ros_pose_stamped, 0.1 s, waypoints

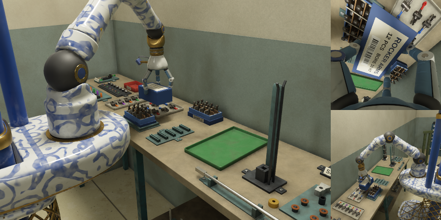R 523 273 133, 0 -1 -100, 100 1 0, 80, tips 0 -63 146, 34 23 146, -32 24 145. Base. Camera -173 -809 539, 52 77 -37, 82 -57 -4
pose: {position: {x: 0.5227, y: 0.2726, z: 0.1331}, orientation: {x: 0.705, y: 0.709, z: -0.003, w: 0.005}}
gripper: {position: 0.0803}
thumb: {thumb_x: 0.0000, thumb_y: -0.0634, thumb_z: 0.1456}
index: {index_x: 0.0342, index_y: 0.0225, index_z: 0.1459}
middle: {middle_x: -0.0322, middle_y: 0.0239, middle_z: 0.1454}
base: {forward: 0.0000, left: 0.0000, turn_left: 0.000}

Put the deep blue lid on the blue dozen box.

pose: {position: {x: 0.5154, y: 0.2728, z: 0.1331}, orientation: {x: 0.702, y: 0.712, z: -0.004, w: 0.006}}
gripper: {position: 0.0653}
thumb: {thumb_x: 0.0000, thumb_y: -0.0293, thumb_z: 0.1425}
index: {index_x: 0.0304, index_y: 0.0025, index_z: 0.1418}
middle: {middle_x: -0.0246, middle_y: -0.0001, middle_z: 0.1396}
base: {forward: 0.0000, left: 0.0002, turn_left: 0.000}
